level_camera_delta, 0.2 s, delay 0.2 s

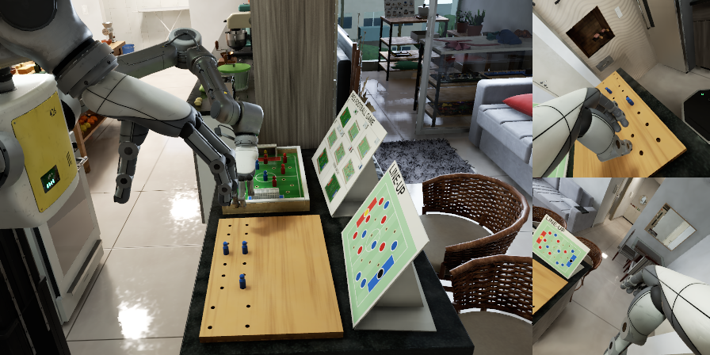R -121 247 470, 0 100 0, 100 0 0, 104, tips 9 -10 133, 25 112 135, 7 113 135, -11 113 131. L -100 619 1094, -1 100 1, 7 -1 100, 23, tips 15 -31 135, 26 -70 136, 6 -70 135, -10 -44 71. Base. Camera 730, -2 45 89, 100 5 0

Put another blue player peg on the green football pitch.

R500500499 L509509406499484499501t500500500i500499500m500500500r500500500 B500500500
